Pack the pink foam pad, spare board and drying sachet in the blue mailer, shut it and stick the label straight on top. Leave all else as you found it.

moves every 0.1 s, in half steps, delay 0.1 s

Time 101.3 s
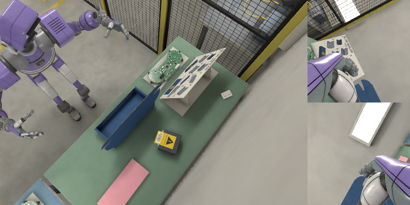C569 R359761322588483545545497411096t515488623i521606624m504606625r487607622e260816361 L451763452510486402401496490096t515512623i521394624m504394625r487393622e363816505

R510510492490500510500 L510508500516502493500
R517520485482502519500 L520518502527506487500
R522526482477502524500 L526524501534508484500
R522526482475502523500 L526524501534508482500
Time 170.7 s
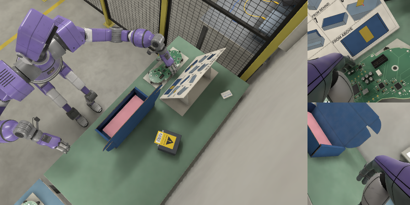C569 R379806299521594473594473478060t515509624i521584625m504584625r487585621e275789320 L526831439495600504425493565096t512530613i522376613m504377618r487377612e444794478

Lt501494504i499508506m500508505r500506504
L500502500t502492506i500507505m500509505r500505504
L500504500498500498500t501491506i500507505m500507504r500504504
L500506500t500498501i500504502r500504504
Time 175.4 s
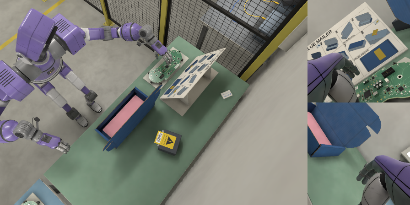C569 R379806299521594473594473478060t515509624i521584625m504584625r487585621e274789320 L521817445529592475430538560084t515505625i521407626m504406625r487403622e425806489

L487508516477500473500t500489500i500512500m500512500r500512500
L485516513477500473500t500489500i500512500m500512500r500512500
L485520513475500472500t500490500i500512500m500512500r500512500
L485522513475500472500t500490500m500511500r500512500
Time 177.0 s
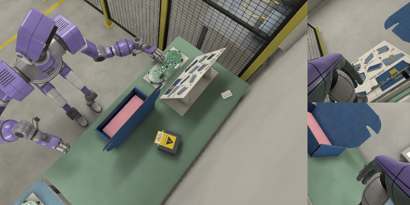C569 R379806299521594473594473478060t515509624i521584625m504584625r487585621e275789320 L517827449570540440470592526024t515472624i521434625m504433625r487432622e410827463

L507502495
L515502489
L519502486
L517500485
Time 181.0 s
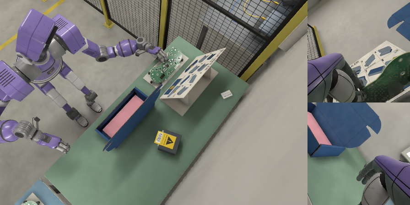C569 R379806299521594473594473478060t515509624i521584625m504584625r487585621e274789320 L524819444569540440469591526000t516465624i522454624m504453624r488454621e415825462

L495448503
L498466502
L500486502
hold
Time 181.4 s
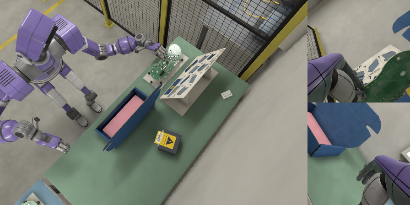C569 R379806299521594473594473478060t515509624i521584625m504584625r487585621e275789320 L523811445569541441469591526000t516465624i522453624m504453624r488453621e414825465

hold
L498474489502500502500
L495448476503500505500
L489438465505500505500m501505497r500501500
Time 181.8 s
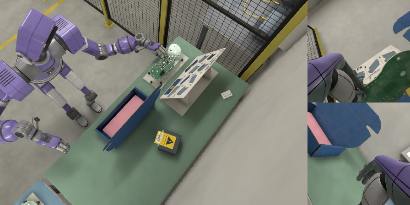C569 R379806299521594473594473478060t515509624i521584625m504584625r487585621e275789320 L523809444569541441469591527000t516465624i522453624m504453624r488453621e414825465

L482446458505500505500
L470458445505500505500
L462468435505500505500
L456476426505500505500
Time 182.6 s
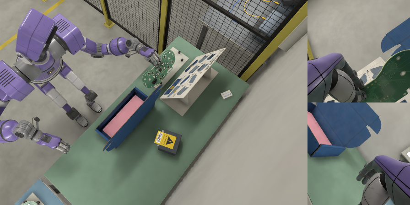C569 R379806299521594473594473478060t515509624i521584625m504584625r487585621e275789320 L510794420566551444461586533000t516465624i522453624m505453624r487453622e407827467

L446496426502502502500e471518453
L445498428502502502500m500506496e473512474
L442500425502502502500e475508495
L443502427502502502500e479504504
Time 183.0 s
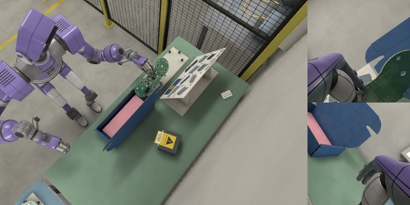C569 R379806299521594473594473478060t515509624i521584625m504584625r487585621e275789320 L499793405565553445460585534000t516465624i522453624m505453624r487453622e402830459

L445500428e482502498
L443500427502502502500e484504491
L443502427e487504485
L443502427502502502500e489504482
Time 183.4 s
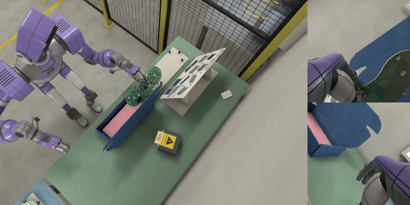C569 R379806299521594473594473478060t515509624i521584625m504584625r487585621e275789320 L487793390563554445459584536000t516465624i522453624m506453624r487453621e397831458

L447500430e492504480
L466498458e497502487
Le500500498
L498500500
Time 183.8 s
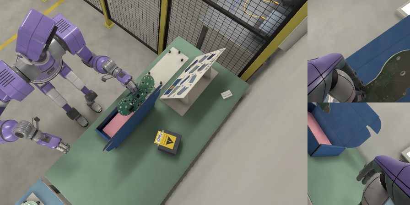C569 R379806299521594473594473478060t515509624i521584625m504584625r487585621e275789320 L477794377562556445458583536000t516465624i522453624m506453624r487453621e395832454

hold
Lt501481492m499507495
hold
L493500486502500500500e501500494
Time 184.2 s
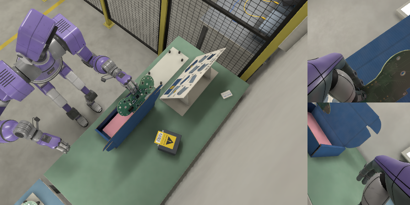C569 R379806299521594473594473478060t515509624i521584625m504584625r487585621e275789320 L477794377562556445458583537000t516465624i522453624m506454624r487453621e395832454

L476502458502500498500e500502482
L462502437e498502471
L459502432e498502469
L459502432502502498500e502500470
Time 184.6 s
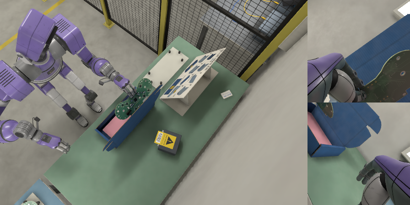C569 R379806299521594473594473478060t515509624i521584625m504584625r487585621e275789320 L473794370563556446459583538000t516465623i522454624m506454623r487453621e395833451

L460506435e504500472
L465512440e504500478
L475524450e501500486
L487536463500502498500e498500498
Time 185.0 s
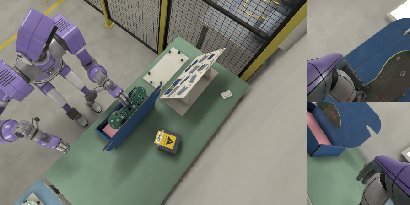C569 R379806299521594473594473478060t515509624i521584625m504584625r487585621e275789320 L465796356563556446459583539000t516465623i522454624m506454623r487453621e395833445

L497548473e498502508
L502550480e502500513
L503546486500500502500e505498515
L502538492e509498516
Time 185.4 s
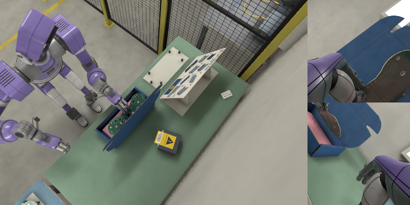C569 R379806299521594473594473478060t515509624i521584625m504584625r487585621e275789320 L464804350563556446460583539000t516465623i522454624m506454623r487453621e395833446

L503534496502500502500e513498517
L502530498e515498517
L502526498504500503500e514496513
L500524500507500506500e514498509
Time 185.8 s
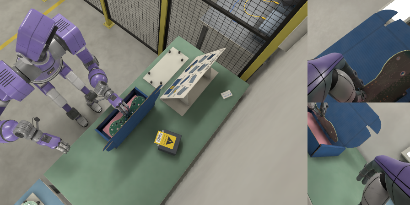C569 R379806299521594473594473478060t515509624i521584625m504584625r487585621e275789320 L464812349562557446459582540000t516465623i522454624m506454623r487453621e397832449

L500518502510500510500e519496506
L497516504511500515500e524496505
L495514503513500515500e526494501
L495512503512500513500e520496500
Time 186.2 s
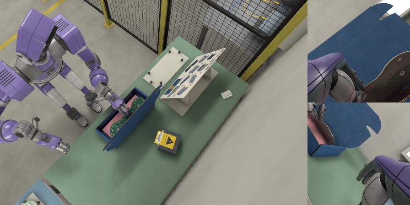C569 R379806299521594473594473478060t515509624i521584625m504584625r487585621e275789320 L464816349558564450454577544000t516465623i522454624m506454623r487453621e401832450

Lt503481493r501502499e511496498
hold
hold
hold
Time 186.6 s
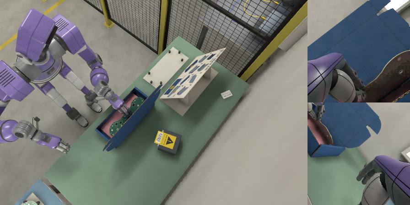C569 R379806299521594473594473478060t515509624i521584625m504584625r487585621e275789320 L463818349554569453450572548000t517465623i522454624m506454623r488454621e403831450

hold
L502504498502498500500t502482494i498510495
L502508498504498503500t502485495i498509496m499505497r499500500
L502510498503500505500t501487496i497508497m499504498
L500510500503500505500t501488496i497509496m499503498
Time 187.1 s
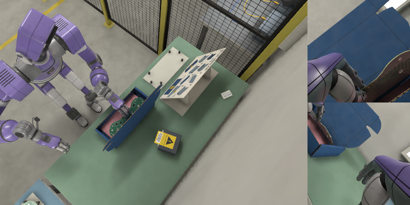C569 R379806299521594473594473478060t515509624i521584625m504584625r487585621e275789320 L463819349554570454449571549000t517466624i523454624m505454623r488454621e403831450

L500510500505500505500t501489497i498508497m500502499r501501500
L498510500505500505500i499506498
L498506502t501489496
L498502502502500502500m500501499
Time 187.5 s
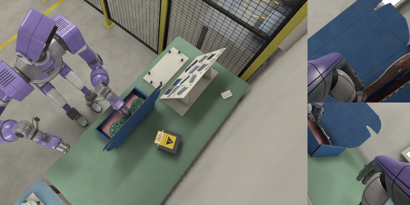C569 R379806299521594473594473478060t515509624i521584625m504584625r487585621e275789320 L463821349552574456447568551000t516467624i521454624m504454623r488455621e404831449

L500500500t501489497
Lm500501500
Lt500500499i500498501m500495502r500497500
Lt500500499m500497500
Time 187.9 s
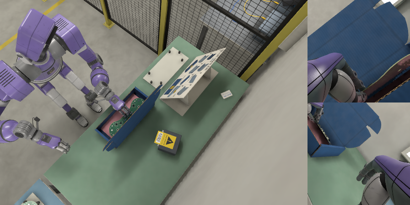C569 R379806299521594473594473478060t515509624i521584625m504584625r487585621e275789320 L463822349551574457446567551000t516467624i521455624m504454623r488455621e404831449

Lt500499500i500498501m500497500
Li500494502m500495503r500495502
Lm500495503r500495502
Li500494502m500495503r500495502
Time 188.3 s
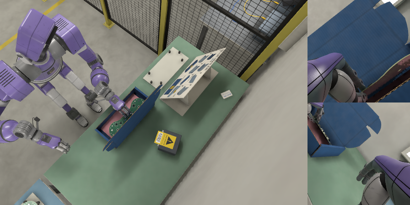C569 R379806299521594473594473478060t515509624i521584625m504584625r487585621e275789320 L463822349551574457446567551003t516469624i521451625m504450624r488451621e404831449

Li500494501m500495502r500495502
Li500494501m500495502r501495502
Lm500495502r501495502
Lm500494502r501494502
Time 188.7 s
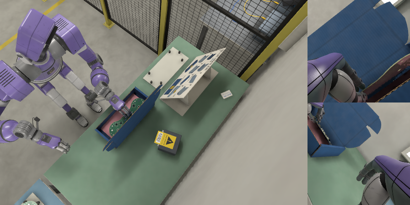C569 R379806299521594473594473478060t515509624i521584625m504584625r487585621e275789320 L463822349551574457446567551009t516468624i521446627m504443628r489444624e404831449

Lm500494502r500494502
Lm500494502r500494501
Lm500494501r500494501
Li499497501m500497500r499498500
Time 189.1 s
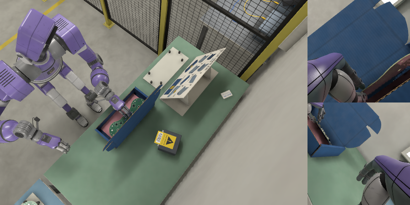C569 R379806299521594473594473478060t515509624i521584625m504584625r487585621e275789320 L463822349551574457446567551012t516468624i521446627m504435630r489437627e404831449

Lm500497500r500498500
Lm501497500r500495500
Li500497501m501495501r500494501
Li500496501m500495501r500494501
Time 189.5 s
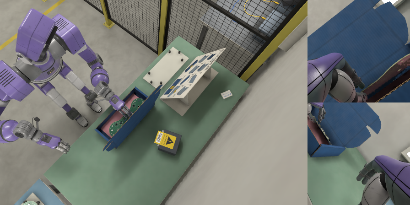C569 R379806299521594473594473478060t515509624i521584625m504584625r487585621e275789320 L463822349551574457446567551016t516468624i520443627m504431630r489432627e404831449

Lm500495501r500494501
Lm500496500r500494501
Li500497500m500496500r500495500
Lm500496500r500496500
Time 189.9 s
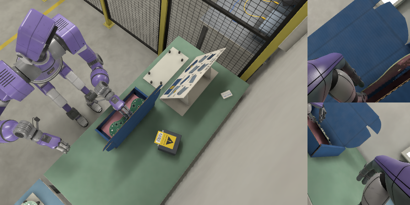C569 R379806299521594473594473478060t515509624i521584625m504584625r487585621e275789320 L463822349551574457446567551021t516468624i520440628m505425632r489424628e404831449

Lm500496500r500496500
Li500497500m500496500r500496500
Li500497501m500496500r500496500
Li500497501m500496500
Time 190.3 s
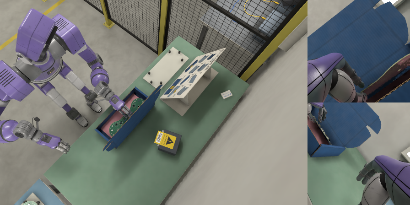C569 R379806299521594473594473478060t515509624i521584625m504584625r487585621e275789320 L463822349551574457446567551023t516468624i520442628m505420631r489419628e404831449

Li500493501m500490499r499492499
L500504500503500505500i500492501m500491499r499492499
L500510500508500510500i500493501m500491499r499492498
L500512500509500514500i500493501m500490499r500492498
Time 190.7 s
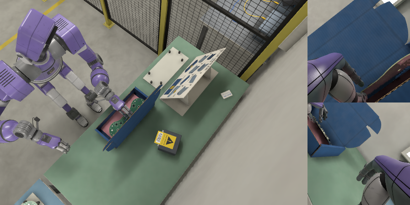C569 R379806299521594473594473478060t515509624i521584625m504584625r487585621e275789320 L463822349550575457445566552030t516468624i520437628m505410631r488411628e405831449

L500512500509500514500i500492500m500490498r500492498
L500506500i500492501m500491498r500491498
L500502500504500503500i500493500m500492497r499491497
Li500492500m500491497r499492497
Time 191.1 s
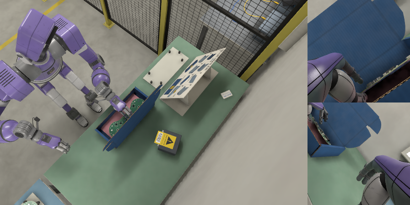C569 R379806299521594473594473478060t515509624i521584625m504584625r487585621e275789320 L463824350544581462440558555040t516468624i520429629m504398629r488401625e407830448

L500500500i501487500m500491497r499492497
Li501494499m500492497r500491496
Li500490499
Li500493499
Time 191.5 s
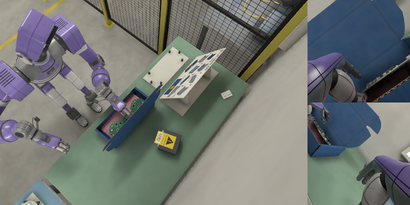C569 R379806299521594473594473478060t515509624i521584625m504584625r487585621e275789320 L463824350543582462440557556051t516468624i521417629m504387625r487390621e407830447

hold
Li501491498
Li501488497
Li501487497
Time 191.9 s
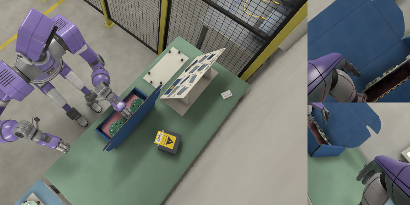C569 R379806299521594473594473478060t515509624i521584625m504584625r487585621e275789320 L463825350543582462440557556056t516468624i521409628m504385624r487386619e407830447

Li500487496
Li500488495
hold
hold
L500506500506500509500
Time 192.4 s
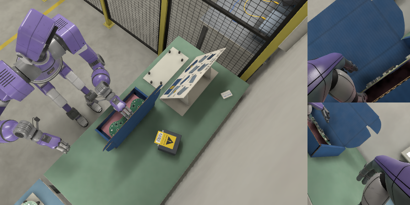C569 R379806299521594473594473478060t515509624i521584625m504584625r487585621e275789320 L463825350543582462440557556065t516468624i521392623m504385624r487386619e407830447

L498512502513500517500
L498514502516500520500
L498514502518500522500
L500514502520498522500
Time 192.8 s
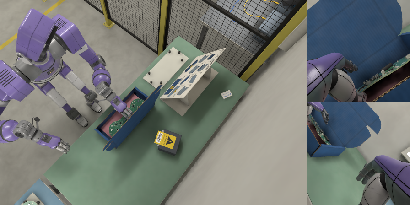C569 R379806299521594473594473478060t515509624i521584625m504584625r487585621e275789320 L462827350535588469435547559064t516467624i521391623m504385624r487386619e410829445

L497512504520498524500e529488469
L493506505516500520500
L491502506514502513500
L490502508510500510500
